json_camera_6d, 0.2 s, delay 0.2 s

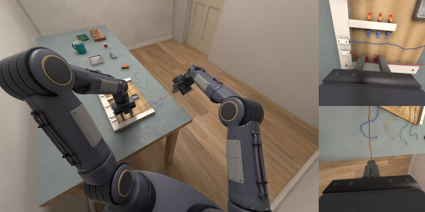R 95 -95 831, -37 30 88, -57 -82 4, 2. L -182 60 738, 0 65 76, 85 -40 34, 39. Camera 631, 0 -64 -77
{"right": {"position": [0.095, -0.095, 0.831], "rotation": [-0.733, 0.486, -0.476, -0.568, -0.822, 0.035], "gripper": 0.002}, "left": {"position": [-0.182, 0.060, 0.738], "rotation": [-0.521, -0.652, 0.551, 0.854, -0.397, 0.337], "gripper": 0.039}}

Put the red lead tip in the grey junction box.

{"right": {"position": [0.086, -0.076, 0.845], "rotation": [-0.733, 0.486, -0.477, -0.568, -0.822, 0.036], "gripper": 0.000}, "left": {"position": [-0.179, 0.066, 0.736], "rotation": [-0.521, -0.651, 0.551, 0.853, -0.398, 0.337], "gripper": 0.039}}
